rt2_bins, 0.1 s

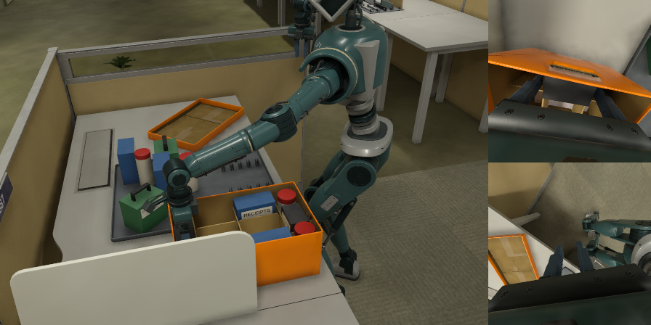R 274 -267 319, 1 0 -100, -100 0 -1, 26. L 308 749 128, 1 1 -100, 59 -81 0, 97. Base. Camera -233 1536 949, 34 -77 -53, -92 -38 -4

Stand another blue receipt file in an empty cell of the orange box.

0 128 128 128 128 128 128 195 128 128 135 128 128 128 29 128 128 128
